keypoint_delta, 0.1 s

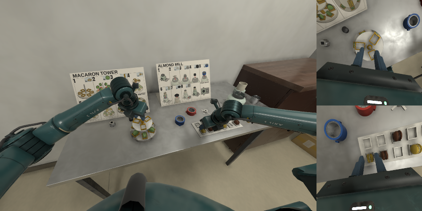R 251 455 370, -10 92 37, 97 0 26, 30. L -91 371 364, 13 94 31, 92 0 -39, 30. Base. Camera 504, 0 63 77, 100 0 0

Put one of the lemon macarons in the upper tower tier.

R500515500500500499500500499 L474476487498499506496499501
